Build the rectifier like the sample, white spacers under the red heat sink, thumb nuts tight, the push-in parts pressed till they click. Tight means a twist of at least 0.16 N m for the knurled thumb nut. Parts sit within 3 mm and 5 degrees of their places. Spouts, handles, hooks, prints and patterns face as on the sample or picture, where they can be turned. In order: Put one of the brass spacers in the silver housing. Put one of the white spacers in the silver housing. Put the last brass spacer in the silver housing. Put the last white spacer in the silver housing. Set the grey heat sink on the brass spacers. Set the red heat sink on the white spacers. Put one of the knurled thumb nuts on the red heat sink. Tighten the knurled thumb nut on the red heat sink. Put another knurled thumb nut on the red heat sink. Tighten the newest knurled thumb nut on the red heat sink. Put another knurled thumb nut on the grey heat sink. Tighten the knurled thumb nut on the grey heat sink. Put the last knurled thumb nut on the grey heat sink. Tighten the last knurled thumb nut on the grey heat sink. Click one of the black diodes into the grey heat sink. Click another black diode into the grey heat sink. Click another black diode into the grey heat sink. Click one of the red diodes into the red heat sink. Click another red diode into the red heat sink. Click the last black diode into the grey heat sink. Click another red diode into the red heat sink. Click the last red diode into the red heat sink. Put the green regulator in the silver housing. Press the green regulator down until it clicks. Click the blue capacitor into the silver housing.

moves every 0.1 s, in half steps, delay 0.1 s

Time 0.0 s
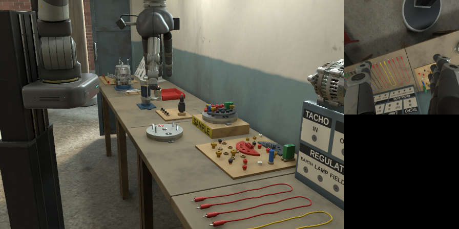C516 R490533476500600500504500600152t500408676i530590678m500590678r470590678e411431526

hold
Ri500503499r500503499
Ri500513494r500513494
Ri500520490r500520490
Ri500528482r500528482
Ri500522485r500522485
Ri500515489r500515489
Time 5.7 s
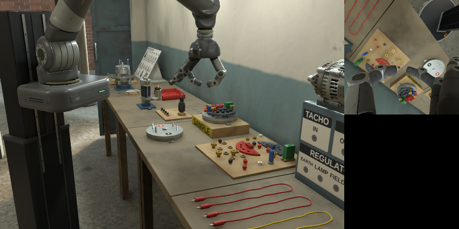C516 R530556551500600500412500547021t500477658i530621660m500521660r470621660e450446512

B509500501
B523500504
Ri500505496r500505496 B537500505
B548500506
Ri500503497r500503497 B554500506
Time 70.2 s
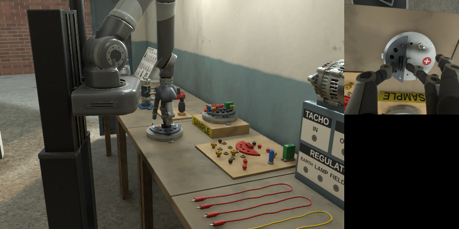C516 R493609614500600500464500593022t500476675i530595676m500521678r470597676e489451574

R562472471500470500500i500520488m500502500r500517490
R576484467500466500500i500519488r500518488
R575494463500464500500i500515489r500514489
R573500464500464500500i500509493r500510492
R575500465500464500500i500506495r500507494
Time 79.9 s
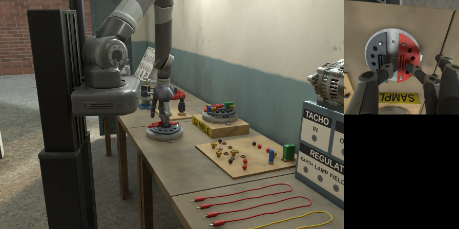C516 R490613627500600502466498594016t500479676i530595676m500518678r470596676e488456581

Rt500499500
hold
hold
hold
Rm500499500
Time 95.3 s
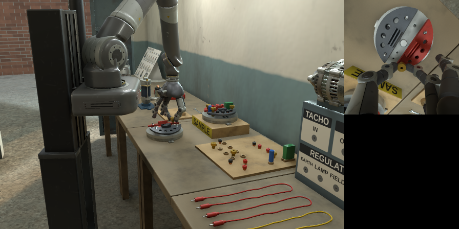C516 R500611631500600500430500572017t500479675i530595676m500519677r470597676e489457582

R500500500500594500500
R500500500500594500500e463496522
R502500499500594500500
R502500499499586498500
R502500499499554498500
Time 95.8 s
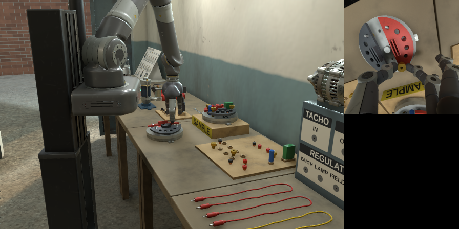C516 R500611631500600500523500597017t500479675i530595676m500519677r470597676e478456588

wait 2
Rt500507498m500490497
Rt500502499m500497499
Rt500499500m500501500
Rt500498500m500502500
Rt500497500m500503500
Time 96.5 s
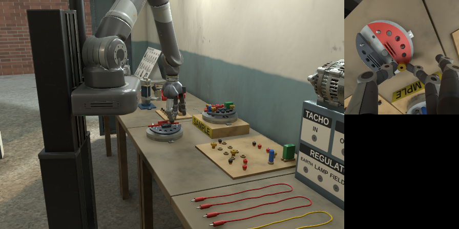C516 R500611631500600500530500595021t500477676i530595676m500521677r470597676e477456588

Rt500496500m500504500
Rt500494500i500513493m500505500r500513492
Ri500520489r500517490
Rr500516490
Ri500517489m500502500r500516489
Ri500511492r500512491
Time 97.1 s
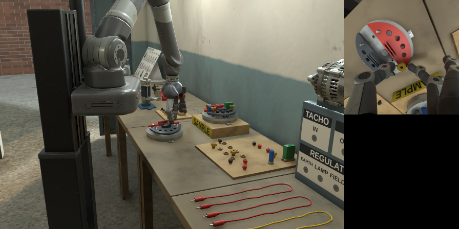C516 R500611631500600500530500595032t500471676i530612667m500526677r470612667e477456588

R499498498i500508493r500509493
R500496500r500504496
R500492508i500504496
R499488517i500503497r500502498
R486490531500496500500i500503497r500505496
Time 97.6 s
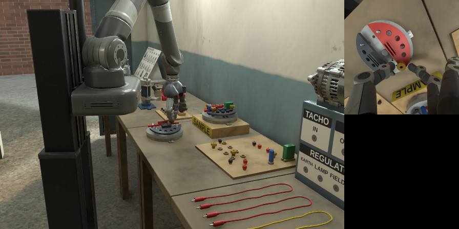C516 R500610631500600500530500595034t500471676i530619662m500528678r470621660e477455588

R475496543500490500500i500503497
R488500552500486500500i500503497r500503497
R515502552500486500500i500503497
R542502529502488499500t500504500
R553502497502486499500t500504500i500504497
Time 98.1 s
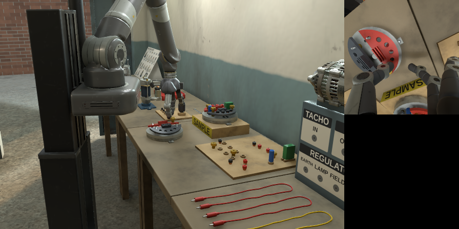C516 R498609643500600499521501598036t500468676i530617663m500528678r470625657e475458592

R540502465501486502500
R514500450501488502500
R479500452500488500500t500497500i500505496
R453500468500486500500i500505496
R441502497500486500500t500495501i500504496
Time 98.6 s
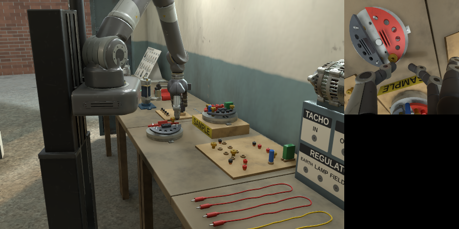C516 R505609635500600500509500600030t500474675i530621661m500528678r470625657e481457587

R446504529500488500500
R473504548500488500500i500503497
R501504554500488500500
R532502538502488499500t500503499
R554502513502486499500t500504499
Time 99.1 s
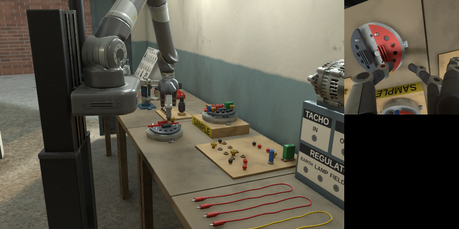C516 R495609641500600499497501600038t500467677i530622660m500528678r470625657e477458591

R554502478502486499500
R527502452500486500500
R491500448500486500500
R460500458500488500500t500497501
R443502484500488500500t500496501
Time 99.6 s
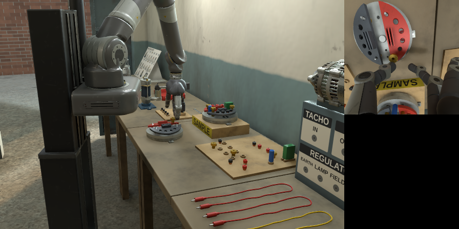C516 R504609636500600500484500599031t500473675i530622659m500528678r470625657e483457586

R442502515500488500500t500498501
R463502543500488500500
R489502555500488500500
R523500543501486502500t500504500
R549500525502486501500
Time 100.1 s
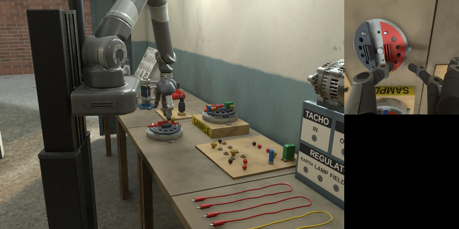C516 R493609640500600499473501596037t500467677i530622659m500528678r470625657e478457589

R556500492502486499500t500502500
R537502462500486500500
R504500449500488500500t500497500
R474500449500488500500
R449502469500488500500t500495501e472482498
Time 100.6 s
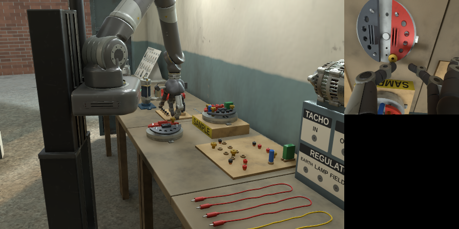C516 R502609637500600500461500592030t500474675i530623659m500528678r470625657e485457585

R439504499500488500500t500497501
R453502531500486500500t500499500
R477502549500486500500
R510502549500488500500t500503499
R541500540502486499500
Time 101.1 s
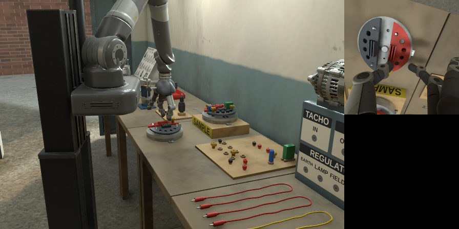C516 R491609637500600499450501586038t500467676i530623659m500528678r470625657e479456588

R559500509502486499500t500501500
R546500472501486502500
R516498449500486500500
R486500448502488499500
R460500464500488500500t500498501
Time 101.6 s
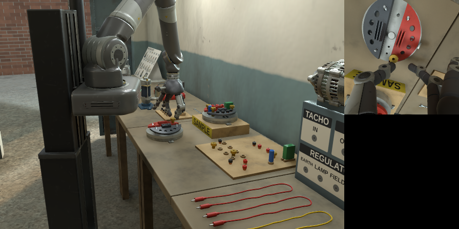C516 R501609637500600500439500579032t500472675i530623659m500528678r470625657e486457585

R445502485500488500500t500498501
R447502518500488500500
R465500542500488500500t500501500
R500500548500488500500
R532500543501486502500t500502500
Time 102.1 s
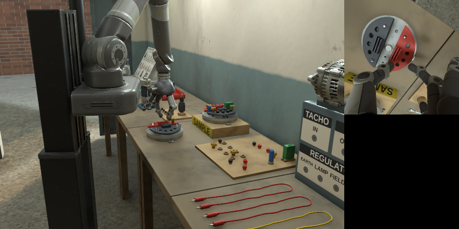C516 R489609635501600500430501572036t500468676i530623659m500528678r470625657e481455586

R548500515501486502500
R545500482500486500500
R525500459502488499500
R501500448502488499500t500496501
R474502454500488500500t500495501
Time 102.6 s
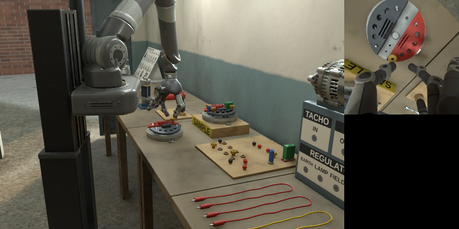C516 R499609637500600500422500562031t500473675i530623659m500528678r470625657e487457583

R452504471498488501500
R447504503498488501500t500497500
R457502530500488500500t500499500
R488500543501486502500t500501500
R521500550502486501500
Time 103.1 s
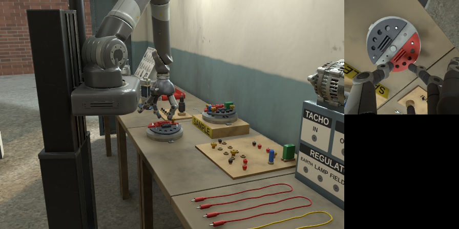C516 R488609633500600499414501552037t500467676i530623659m500528678r470625657e483455584

R546502528502486499500t500501500
R548502494500486500500
R536500466500488500500
R519500453501488502500e510488476
R513502459t500495501e505490482
